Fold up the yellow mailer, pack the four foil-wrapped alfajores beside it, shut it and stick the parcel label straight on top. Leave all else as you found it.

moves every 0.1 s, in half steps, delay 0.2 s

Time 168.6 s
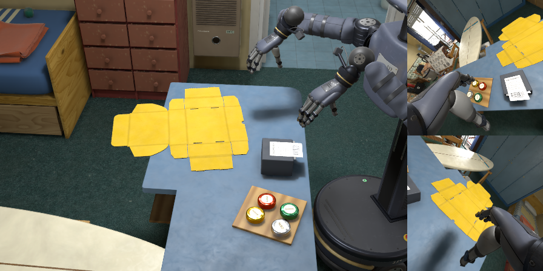C540 R557756659500600500404500473096t515488623i521606624m504606625r487607622l472604602e588745737 L586738557500600500596500527096t515512623i521394624m504394625r487393622l472396602e663727514

hold
R500496500 L500496500
R500486500e500486500 L500486500e500486500
R500472500e500472500 L500472500e500472500
R502460499e500462500 L501460502e500462500
R503452501e499456498 L503452501e498458501
R500452500e499456498 L500452500e498456501
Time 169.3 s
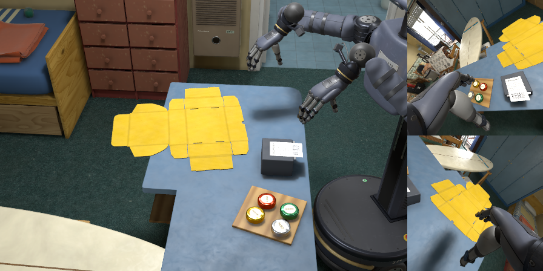C540 R557752659500600500404500473096t515488623i521606624m504606625r487607622l472604602e588742737 L586734557500600500596500527096t515512623i521394624m504394625r487393622l472396602e663724514

R500454500e499458498 L500454500e498456501
R500458500e500458500 L500458500e500458500
R500460500e501458502 L500460500e500458500
R500458500e500458500 L500458500e500458500
R500458500e500458500 L500458500e500458500
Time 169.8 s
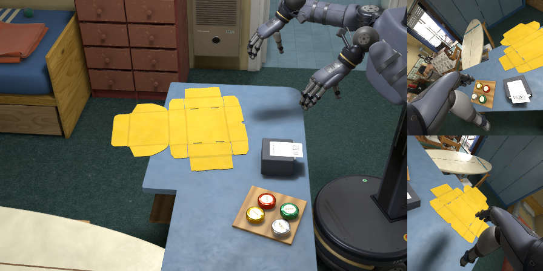C540 R557739659500600500404500473096t515488623i521606624m504606625r487607622l472604602e588730736 L586721557500600500596500527096t515512623i521394624m504394625r487393622l472396602e662712515

R500458500e500458500 L500458500e500458500
R500458500e500458500 L500458500e500458500
R501458502e500458500 L500458500e500458500
R501460502e501460502 L501460502e500458500
R500464500e501460502 L501464502e502460499
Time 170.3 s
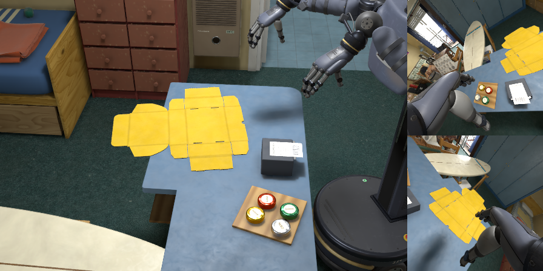C540 R557727659500600500404500473096t515488623i521606624m504606625r487607622l472604602e588718736 L586709557500600500596500527096t515512623i521394624m504394625r487393622l472396602e662700515

R500472500e502466503 L500472500e503466498
R500486500e502480503 L500486500e503480498
R500496500 L500496500
hold
hold
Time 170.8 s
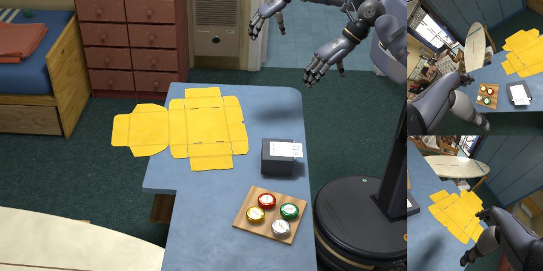C540 R557720659500600500404500473096t515488623i521606624m504606625r487607622l472604602e588709737 L587702557500600500596500527096t515512623i521394624m504394625r487393622l472396602e663691514

hold
hold
B505500501
B517500504
B532500508
B545500511
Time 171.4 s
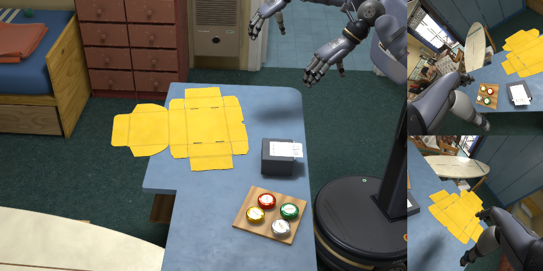C540 R557720659500600500404500473096t515488623i521606624m504606625r487607622l472604602e588709737 L586702557500600500596500527096t515512623i521394624m504394625r487393622l472396602e662691514

B552501512
B552501512
B546500510
B535500506
B519500505
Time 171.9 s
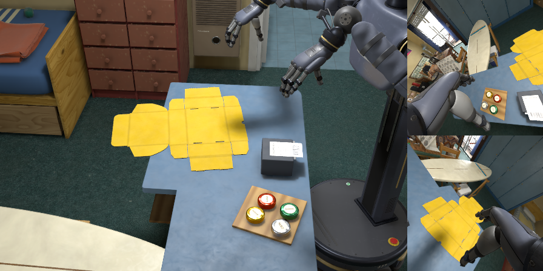C540 R532721646500600500405500469096t515488623i521606624m504606625r487607622l472604602e562709726 L566703545500600500595500531096t515512623i521394624m504394625r487393622l472396602e645691506

hold
B500500500
B501500500
B503500500
B504500500
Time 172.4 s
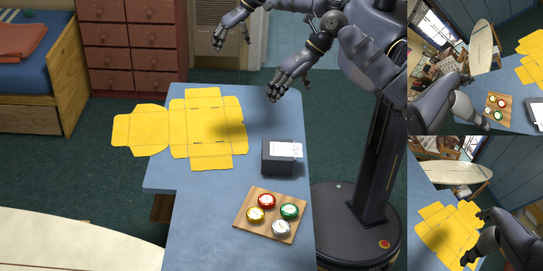C540 R524720641500600500405500468096t515488623i521606624m504606625r487607622l472604602e551709721 L559702541500600500595500533096t515512623i521394624m504394625r487393622l472396602e638691503

B505500501
B505500501
B506500502
B507500502
B507500502
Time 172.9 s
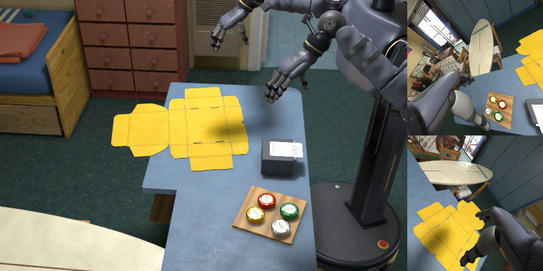C540 R522720640500600500405500467096t515488623i521606624m504606625r487607622l472604602e549709720 L557703540500600500594500533096t515512623i521394624m504394625r487393622l472396602e636691502

B508500502
B509500502
B510500502
B510500502
B510500502
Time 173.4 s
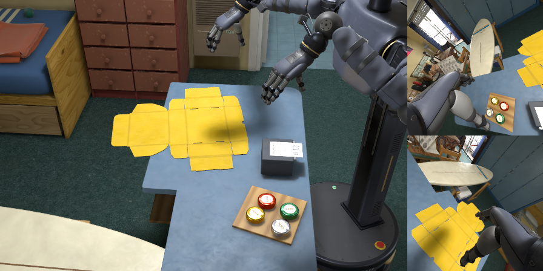C540 R518720638500600500406500467096t515488623i521606624m504606625r487607622l472604602e545709718 L554702538500600500594500533096t515512623i521394624m504394625r487393622l472396602e633691500

B510500503
B510500503
B511500503
B511500502
B511500502
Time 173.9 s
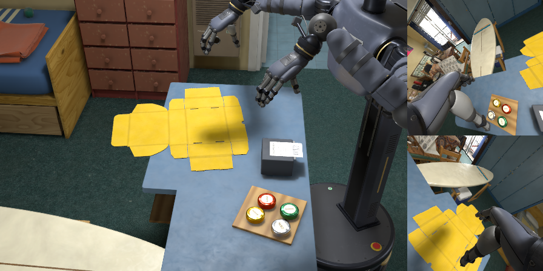C540 R513720635500600500406500466096t515488623i521606624m504606625r487607622l472604602e539709715 L550702535500600500594500534096t515512623i521394624m504394625r487393622l472396602e629691498

B510500502
B510500502
B510500502
B510500503
B509500503
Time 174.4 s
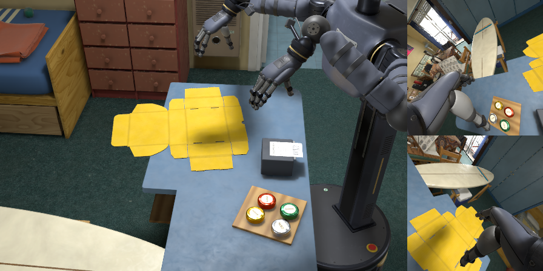C540 R507720632500600500406500465096t515488623i521606624m504606625r487607622l472604602e533709712 L545702532500600500594500535096t515512623i521394624m504394625r487393622l472396602e625691496

B508500502
B508500501
B508500501
B507500502
B506500502
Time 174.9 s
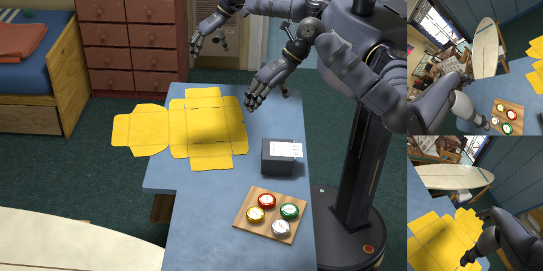C540 R503720629500600500407500464096t515488623i521606624m504606625r487607622l472604602e527709710 L541702530500600500593500536096t515512623i521394624m504394625r487393622l472396602e621691494

B505500501
B504500501
B503500501
B503500500
hold
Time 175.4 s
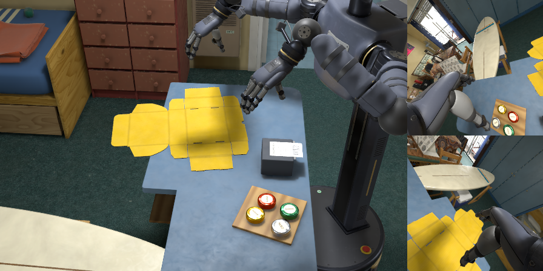C540 R500720627500600500407500464096t515488623i521606624m504606625r487607622l472604602e524709708 L539702528500600500593500536096t515512623i521394624m504394625r487393622l472396602e619691493

hold
hold
hold
hold
hold
